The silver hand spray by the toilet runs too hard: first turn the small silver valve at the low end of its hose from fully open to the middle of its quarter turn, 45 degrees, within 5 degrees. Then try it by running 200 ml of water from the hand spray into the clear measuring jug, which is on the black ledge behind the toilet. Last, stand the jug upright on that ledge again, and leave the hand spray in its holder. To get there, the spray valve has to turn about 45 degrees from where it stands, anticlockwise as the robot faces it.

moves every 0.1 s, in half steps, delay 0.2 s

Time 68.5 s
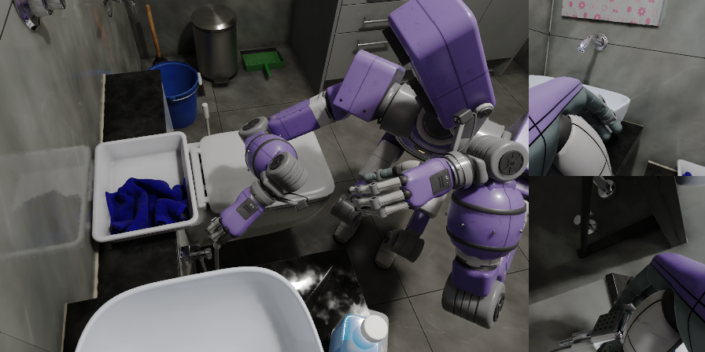C554 R484694354456589513445485418030t516524624i520569625m504568625r488568621e501693429 L546627341422557525553540575058t515490624i521417626m504417625r488416622e607673307

R529506554492478485500 L486512510502506501500e514508496
R510506547493472496500 L475528519503510503500e526518492
R495506540494466504500 L465544529505514504500e535524489
R486506542495464509500e540492602 L458558537507516504500e539528492
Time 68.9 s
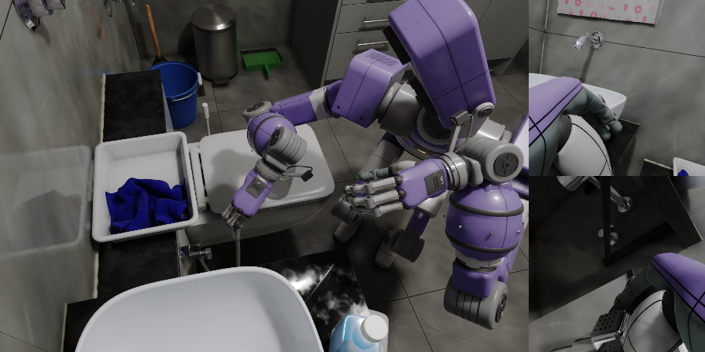C554 R491696364466594502457486411030t516524624i520569625m504568625r487568621e504692448 L544630344422556529555539573058t515490624i521417626m504417625r488416622e610674306

R485506546494464511500t500539484e558508591 L455566542507518504500e527544507
R488508555492464510500e574524581 L457572547506516506500e513566525
R494508563492464510500 L460578552508516507500e508578539
R505506567494464511500 L467578556508514507500e513578544
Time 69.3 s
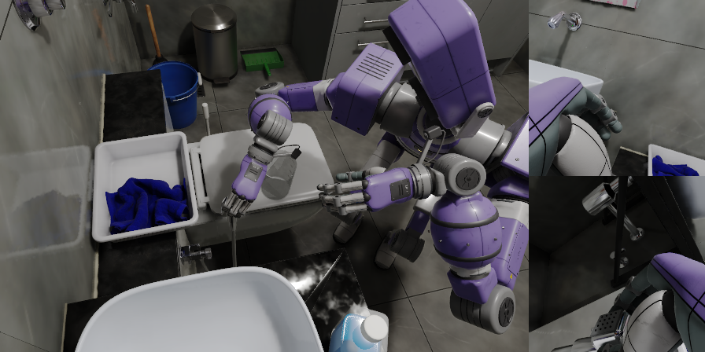C554 R488698373461591487485479403030t515524624i520569625m504568625r487568621e516693468 L534644353425552540563538568058t515490624i521417626m504417625r488416622e616684308

R517504571494464513500 L472582558506514506500
R528502568494464513500 L481582559506512508500
R537502567494464513500 L485584558506512508500
R539498559494464511500e576514525 L489578558506512508500
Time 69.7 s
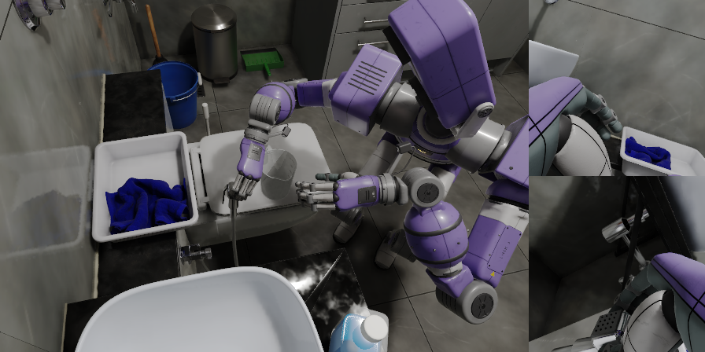C554 R491698387459587471512474404030t515524624i520569625m504568625r487568621e536698481 L528661366427546550567538563058t515490624i521417626m504417625r488416622e619701318

R542498558494462511500 L489578558506512508500
R537500552494462511500 L487574553506510506500e534546545
R532502551494462511500 L483574551504510506500e526538542
R523504552494462511500 L475572549504510506500e517534544
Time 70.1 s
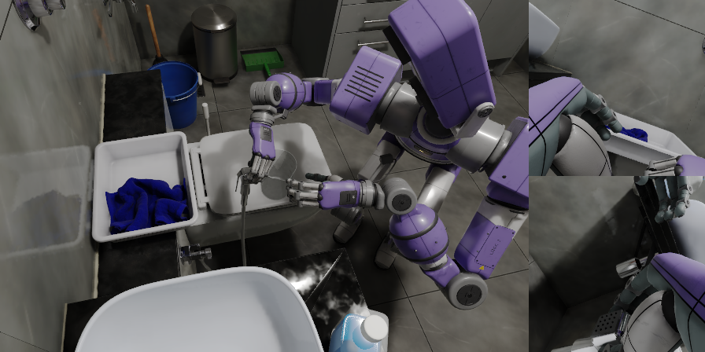C554 R500698399462581456539471413030t515524624i520569625m504568625r487568621e551700485 L526677378429539558570540559058t515490624i521417626m504417625r488416622e627713329

R516504554494460511500 L469568549506510506500e508528547
R511506550495462509500 L465560543505508504500
R510506547495464509500 L466552539505508504500
R509504537496474507500 L474536529503506503500
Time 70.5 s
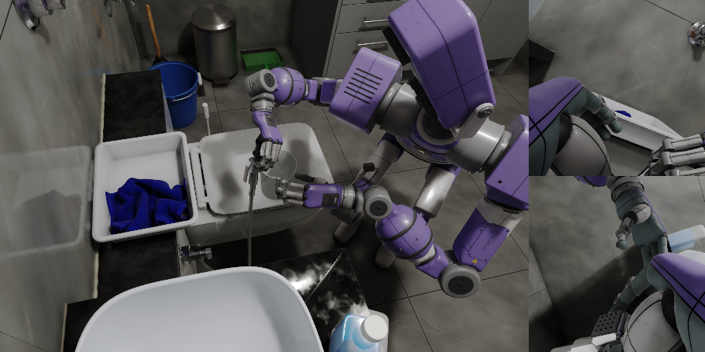C554 R504698410469576442563471428030t515524624i520569625m504568625r487568621e555701486 L520691388432534564573540556058t515490624i521417626m504417625r488416622e629719338

R507502523499482504500 L481526519501504503500
R503500509 L489512509
R501500503500496500500
Rt500539484r501495499
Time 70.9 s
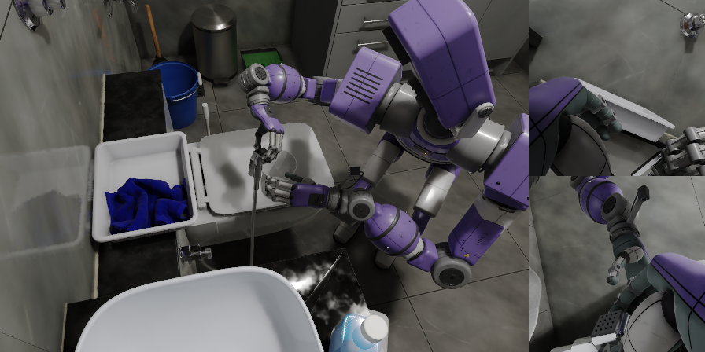C554 R505699415475574437573472438030t515524624i520569625m504568625r487568621e555700486 L515697393433532567574541554058t515490624i521417626m504417625r488416622e627721343

R500500500
hold
hold
L493506508501500498500
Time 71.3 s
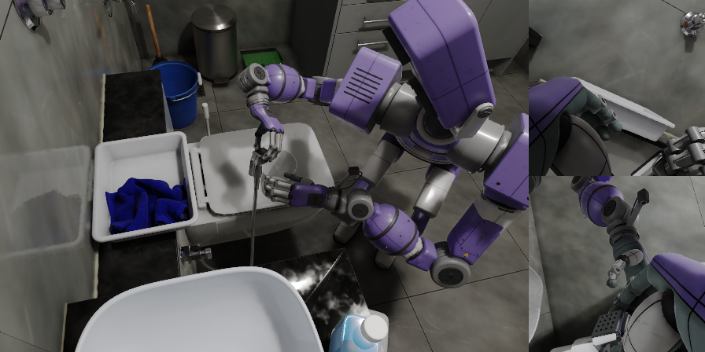C554 R505699415475573437574472439030t515524624i520569625m504569625r488569622e555700486 L515697393433532567574541554058t515490624i521417626m504417625r488416622e627721343

L484512516499498496500
L474520527497496495500
L468522532497496495500
L469518530e475502532
L472516527e475496517
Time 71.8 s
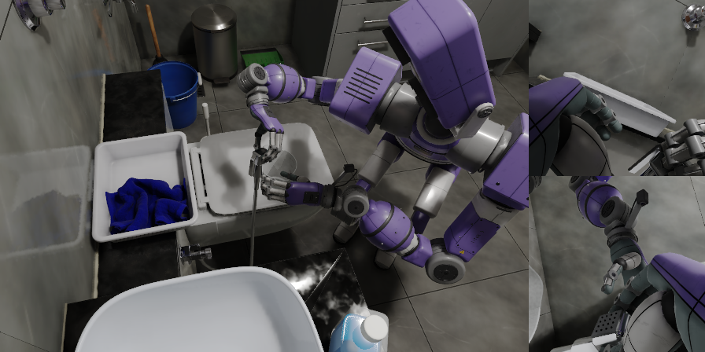C554 R505699415475573437574472439030t515524624i520569625m504569625r488569622e555700486 L511700397433535565574540555058t515490624i521417626m504417625r488416622e623722349

L475514525e476494509
L477514524e475492506
L475512523e473492504
L479510520e474490502
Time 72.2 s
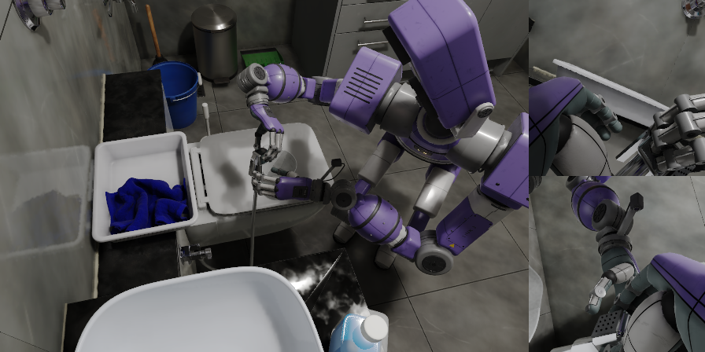C554 R505699415475573437574472439030t515524624i520569625m504569625r488569622e555700486 L505704403433535565574539555058t515490624i521417626m504417625r488416622e618721352

L484508516e481492500
L491504510e487494500
L494502504e494496500
Le498498499
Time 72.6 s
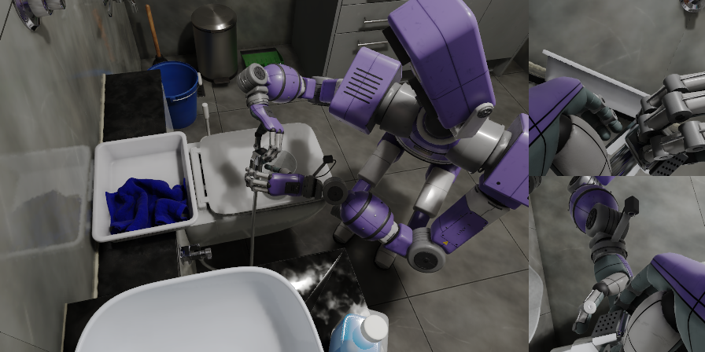C554 R505699415475573437574472439030t515524624i520569625m504569625r488569622e555700486 L501706407433535565574539555058t515490624i521417626m504417625r488416622e614719353

hold
hold
Lt500495500i500505500m500505500r500505500
hold
Lt500495500i500505500m500505500r500505500
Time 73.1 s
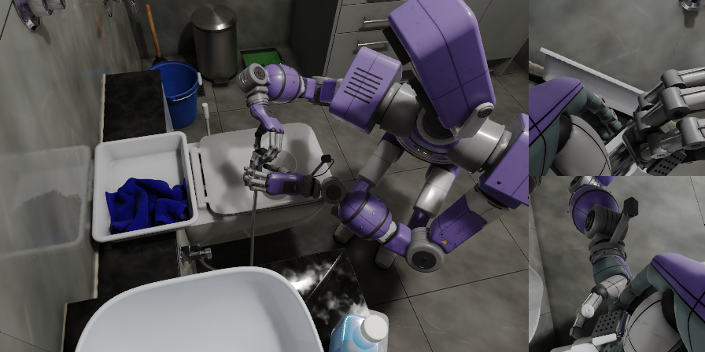C554 R505699415475573437574472439030t515524624i520569625m504569625r488569622e555700486 L501706407433535565574539555057t515489624i521417626m504418625r488417622e613719353

Lt500496500i500505500m500505500r500505500
Lt500496500i500505500m500505500r500505500
Lt500496500i500505500m500505500r500505500
Lt500496500i500501500m500505500r500505500
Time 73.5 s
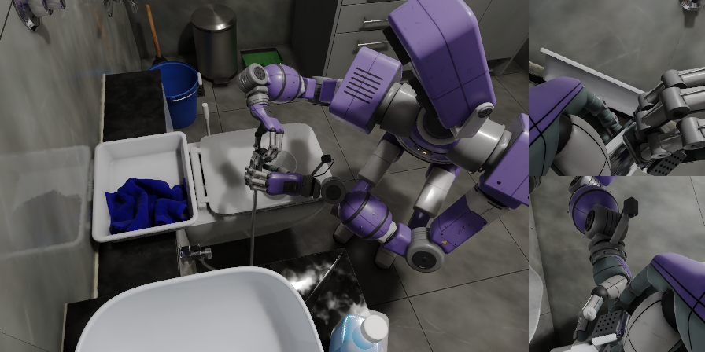C554 R505699415475573437574472439030t515524624i520569625m504569625r488569622e555700486 L501706407433535565574539555044t515483624i521424626m504424625r488424622e613719353

Lt500496500m500499500r500505500
Lt500494499i500505499m500501499r500505500
Lt501483496i500512497m500505498
Lt502473492i499518496m500510497
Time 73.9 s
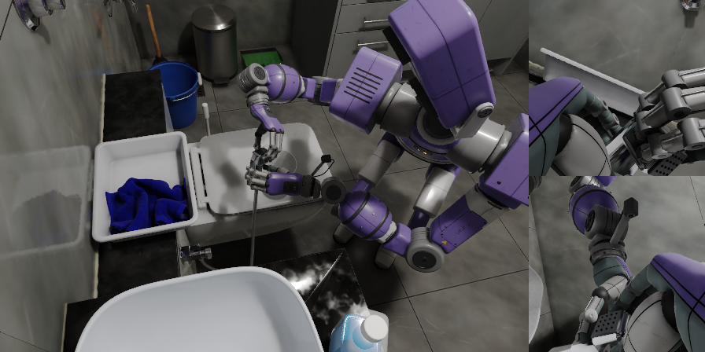C554 R505699415475573437574472439030t515524624i520569625m504569625r488569622e555700486 L501706407433535565574539555040t515480624i521425625m504425625r488431622e613719353

Lt502471491i499519495m500510497
Lt502472492i499519496m500509498r500502500
Lt503474492m500508499r500503500
Lt503473492i500518496r500503500
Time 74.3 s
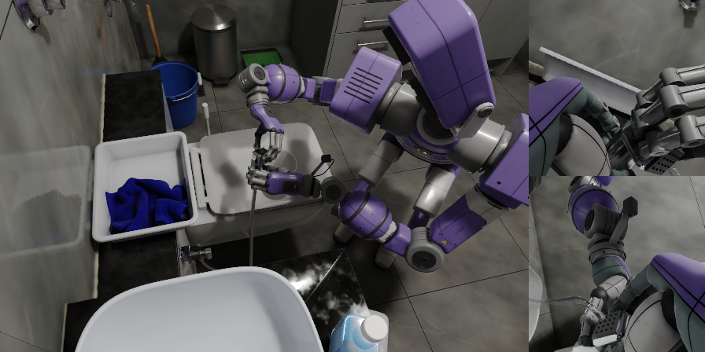C554 R505699415475573437574472439030t513524624i520568625m504569625r488569622e555700486 L501706407433536565574539555029t515475623i520430625m504431624r488432622e613719353

Lt503473491i500518495m500508498
hold
hold
hold
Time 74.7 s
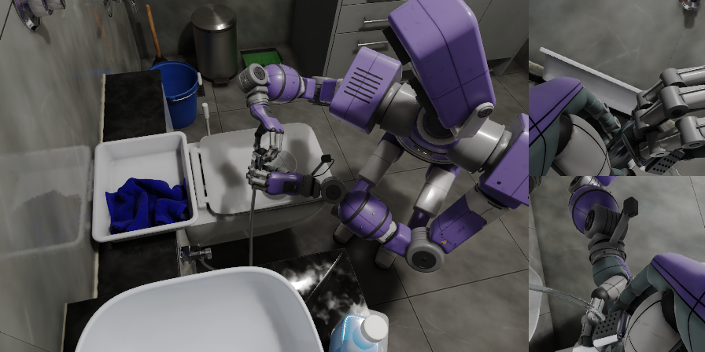C554 R505699415475573437574472439030t513524624i520568625m504569625r488570622e555700486 L501706407433536565574539555029t515475624i521431625m504432624r488435622e613719353

Rt504539484i501478493m499489497
hold
hold
hold
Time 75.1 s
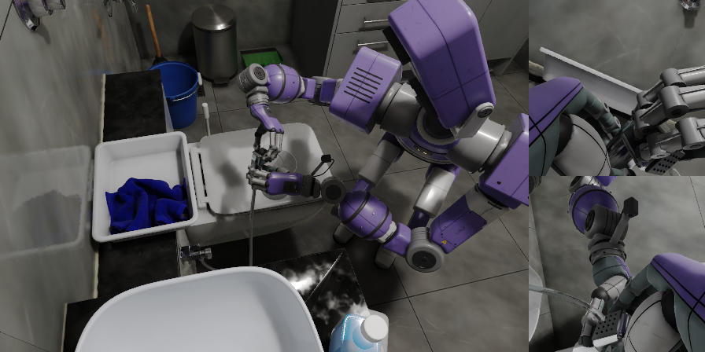C554 R505699415475573437574472439030t513524624i522568625m503569625r488570622e555700486 L501706407433536565574539555029t515475624i521431625m504432624r488435622e613719353

hold
hold
Rt505539484i498479493m501489496r500493498
hold
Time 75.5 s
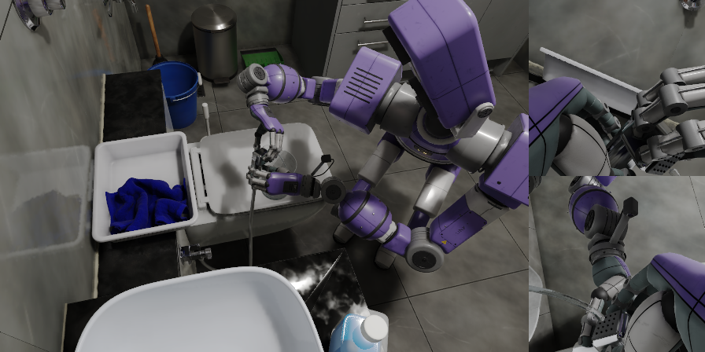C554 R505699415475573437574472439030t513524624i523568626m503569625r488570622e555701486 L501706407433536565574539555029t515475624i521431625m504432624r488435622e613719353

hold
hold
hold
Rt506539483
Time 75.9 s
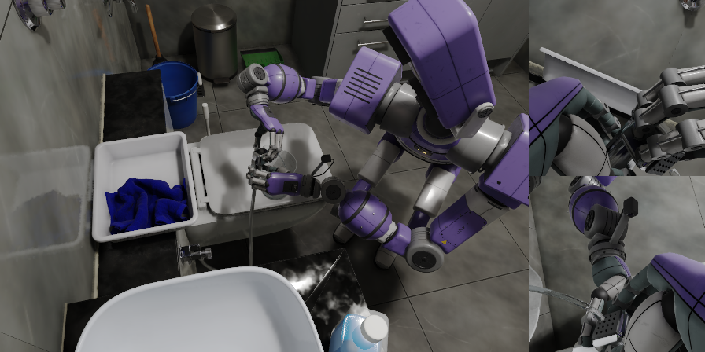C554 R505699415475573437574472439030t513524624i522568625m503569625r488570622e555701486 L501706407433536565574539555029t515475624i521431625m504432624r488435622e613719353

hold
hold
hold
hold
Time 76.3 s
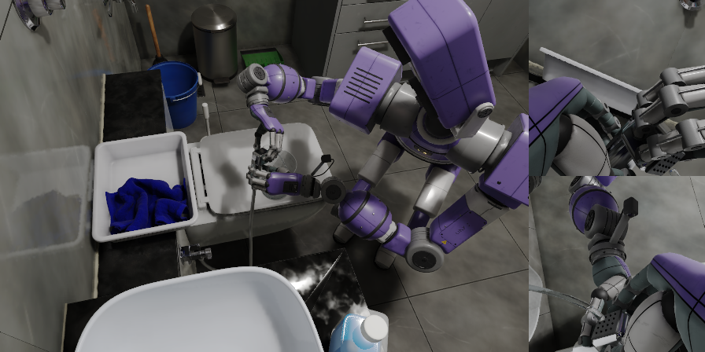C554 R505699415475573437574472439030t514524624i522568625m503569625r488570622e555701486 L501706407433536565574539555029t515475624i521431625m504432624r488435622e613719353

hold
hold
hold
hold
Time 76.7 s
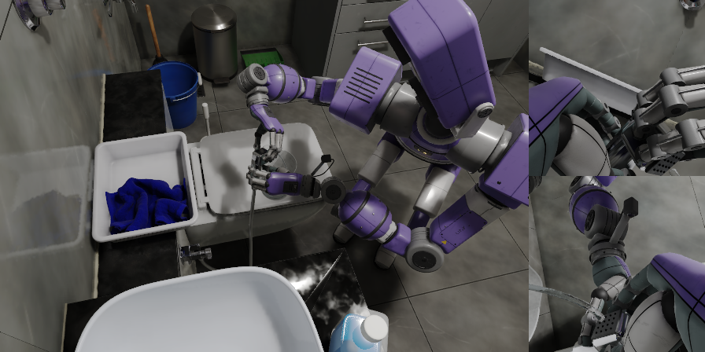C554 R505699415475573437574472439030t514524624i522568626m503569625r488570622e555701486 L501706407433536565574539555029t515475624i521431625m504432624r488435622e613719353

Rt507539484i498478492
hold
hold
hold
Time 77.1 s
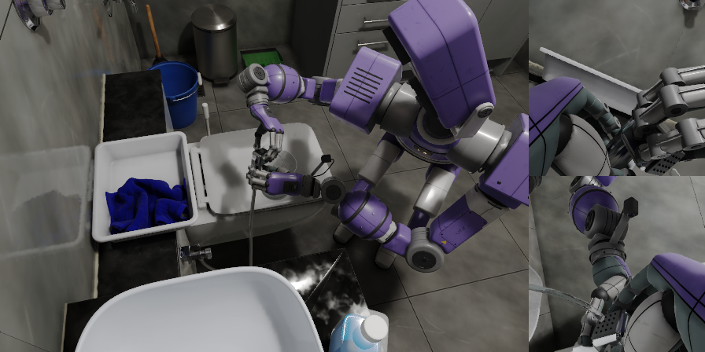C554 R505699415475573437574472439030t514524624i521568625m503569625r488569621e555701486 L501706407433536565574539555029t515475624i521431625m504432624r488435622e613719353

hold
hold
hold
hold
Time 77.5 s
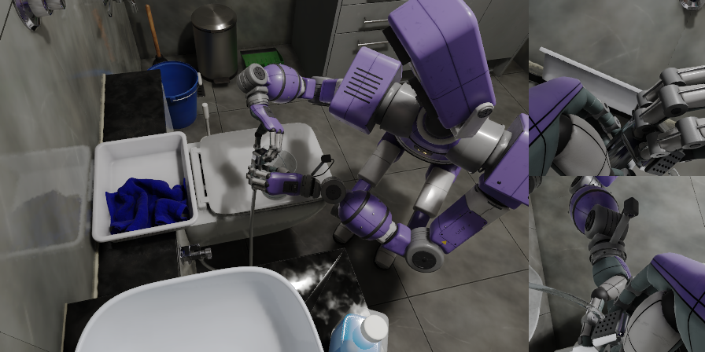C554 R505699415475573437574472439030t514524624i520568625m503569625r488569621e555700486 L501706407433536565574539555029t515475624i521431625m504432624r488435622e613719352

hold
hold
hold
hold
